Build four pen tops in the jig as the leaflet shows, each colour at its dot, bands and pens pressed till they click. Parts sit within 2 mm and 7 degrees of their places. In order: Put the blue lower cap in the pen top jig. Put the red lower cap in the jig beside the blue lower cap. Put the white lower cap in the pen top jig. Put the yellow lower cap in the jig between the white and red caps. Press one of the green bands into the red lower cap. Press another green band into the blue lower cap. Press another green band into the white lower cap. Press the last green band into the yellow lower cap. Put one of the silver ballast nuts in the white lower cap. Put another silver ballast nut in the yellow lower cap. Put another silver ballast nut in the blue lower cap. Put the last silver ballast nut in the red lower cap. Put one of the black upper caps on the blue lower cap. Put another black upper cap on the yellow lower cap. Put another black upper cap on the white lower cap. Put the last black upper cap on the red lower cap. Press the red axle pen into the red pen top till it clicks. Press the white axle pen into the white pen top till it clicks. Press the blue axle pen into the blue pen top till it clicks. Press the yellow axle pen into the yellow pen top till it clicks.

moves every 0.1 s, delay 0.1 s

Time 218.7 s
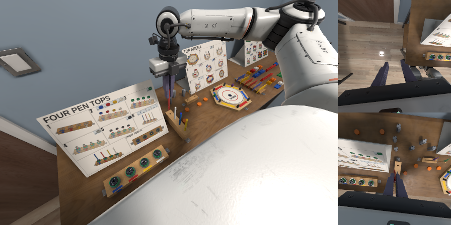C551 R499588347500600500585500552008e574522336 L377568231500600500570500572044e383530162 E466551

R480497453500498500500
R477502453499498500500
R475504454499498500500
R472505455499498500500e463492502
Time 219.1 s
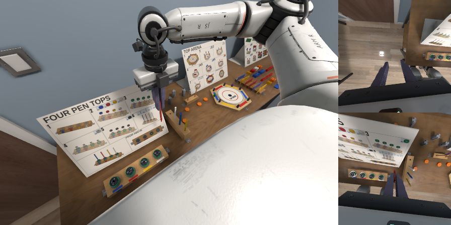C551 R488587324500600501583499555008e562518338 L377568231500600500570500572044e383530162 E466551

R470505456499498500500e458491500
R470505457
R470506457499499501500
R470507457
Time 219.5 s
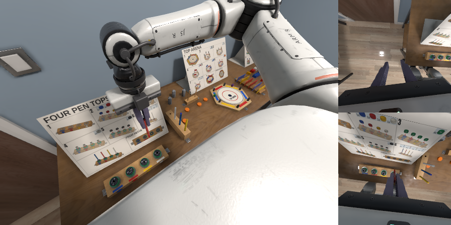C551 R477590307501600500582499557008e547516338 L377569231500600500570500572044e383530162 E466551

R471508457500499501500
R473509458500498501500e456498486
R475510460
R480512467
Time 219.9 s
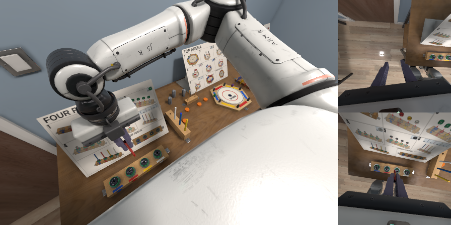C551 R464593288500600501581499558008e527515333 L377569231500600500570500572044e383530162 E466551

R486514476
R493512488
R498509497 L500500500
R500506500
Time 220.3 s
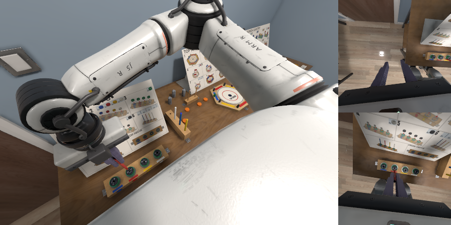C551 R459598280500600500581500559008e515517328 L377568231500600500570500572044e383530162 E466551

R500503501
R500501501
hold
hold
R500505501
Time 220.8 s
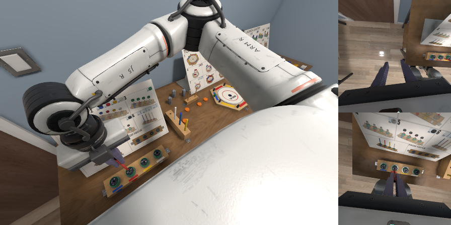C551 R459600280500600500581500559008e515518328 L377568231500600500570500572044e383530162 E466551

R500510501
R500512500
R500513500
R500515500
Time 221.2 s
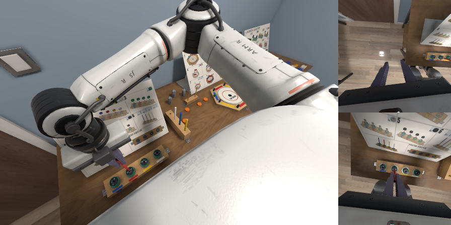C551 R459603280500600500581500559008e515520329 L377568231500600500570500572044e383530162 E466551

R500518500
R500518500
R500516500
R500514500
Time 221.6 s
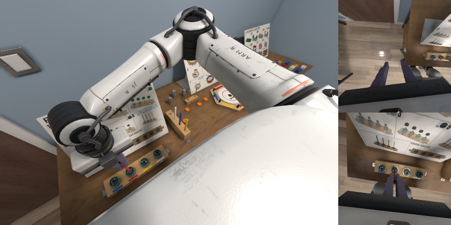C551 R459611280500600500581500559008e513525329 L377568231500600500570500572044e383530162 E466551

R500513500
R500511500
R500513500
R500514500
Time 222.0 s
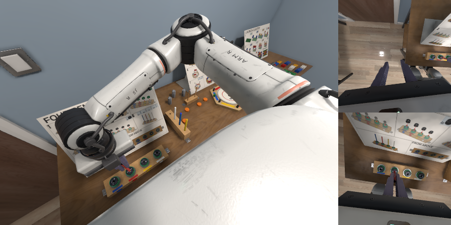C551 R459614280500600500581500559008e512526329 L377568231500600500570500572044e382530162 E466551

hold
hold
R501509501
R501504501
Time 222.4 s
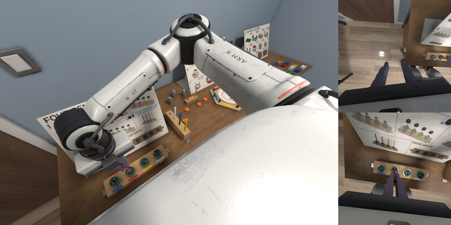C551 R459614280500600501581500559008e512526329 L377569231500600500570500572044e382530162 E466551

R500502500
R500500500500500500520
hold
hold
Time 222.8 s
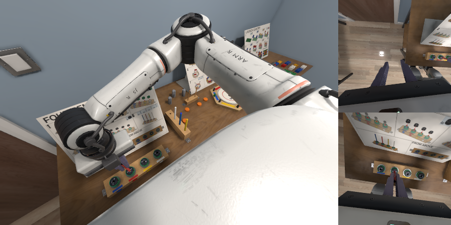C551 R459614280500600500581500559008e513526329 L377568231500600500570500572044e383530162 E466551

hold
hold
hold
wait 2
R500493500e500494499
